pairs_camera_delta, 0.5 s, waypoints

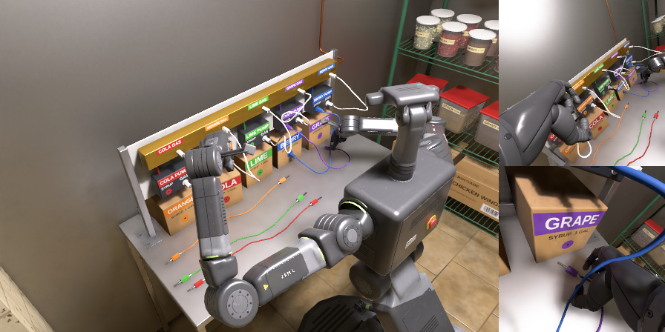R 380 -95 1723, -18 72 67, 22 -64 74, 19, tips 16 23 107, 17 70 108, 7 44 74, -10 40 66, -22 39 60. L -54 -26 1042, 25 39 89, 16 89 -44, 18, tips 17 -23 107, 17 -70 107, 6 -43 74, -10 -40 66, -21 -39 60. Base. Camera 1103, -6 -76 -64

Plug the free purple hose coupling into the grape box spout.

R: position x=-8 y=-4 z=+9 rotation rx=+0.3 ry=+0.0 rz=+0.1 grip=+1 thumb thumb_x=+0 thumb_y=+0 thumb_z=+0 index index_x=+0 index_y=+0 index_z=+0 middle middle_x=+0 middle_y=+0 middle_z=-1 ring ring_x=+0 ring_y=+0 ring_z=+0 little little_x=+0 little_y=+0 little_z=+0 | L: position x=+1 y=+0 z=+0 rotation rx=+0.0 ry=+0.0 rz=+0.0 grip=+1 thumb thumb_x=+0 thumb_y=+0 thumb_z=-1 index index_x=+0 index_y=+0 index_z=+0 middle middle_x=+0 middle_y=+0 middle_z=-1 ring ring_x=+0 ring_y=+0 ring_z=+0 little little_x=+0 little_y=+0 little_z=+0 | base forward=+0 left=+0 turn_left=+0.0
